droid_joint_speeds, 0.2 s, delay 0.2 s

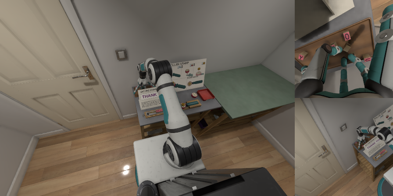R joints -4 55 72 0 55 -8, 708 50 54, -4 0 -100, 98 20 -4, 25, tips 0 -21 147, 113 -36 129, 12 16 146, -12 17 146, -112 -36 130. Torso joints 640. Base. Camera 16 170 818, 59 -14 -80, -23 -97 0

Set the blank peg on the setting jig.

[-0.02, 0.09, 0.00, 0.00, -0.09, 0.02, 0.84, 0.000, 0.000, 0.000, 0.000, 0.000, 0.000, 0.000, 0.000, 0.000, 0.000, 0.000, 0.000, 0.000, 0.000, 0.000, 0.000, 0.000, 0.000, 0.00]
